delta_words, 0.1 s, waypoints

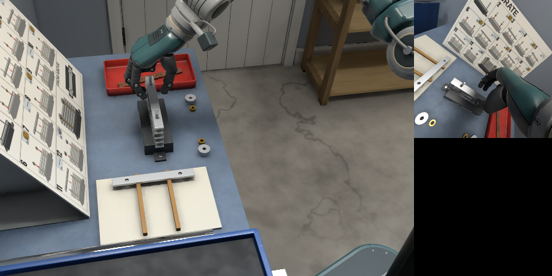R -78 666 782, 0 100 1, -98 0 -21, 27, tips 15 26 124, 24 67 125, 6 68 125, -10 40 66, -21 39 60. Camera 782, 3 72 70, 100 -5 0

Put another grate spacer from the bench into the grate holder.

R right 10 up 19 away 11 tipnear 1t500500500i500500500m500500500l500500500
